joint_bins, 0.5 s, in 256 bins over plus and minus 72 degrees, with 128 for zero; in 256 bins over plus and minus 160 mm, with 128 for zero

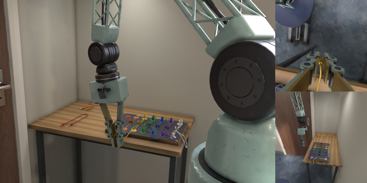R joints 34 43 128 -18 17 74, 465 -330 838, -17 0 -99, 99 0 -17, 9. Torso joints 162. Base. Camera 85 531 1284, 32 -91 -25, -94 -34 3

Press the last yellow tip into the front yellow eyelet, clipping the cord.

142 116 131 139 135 144 0 128 128 128 128
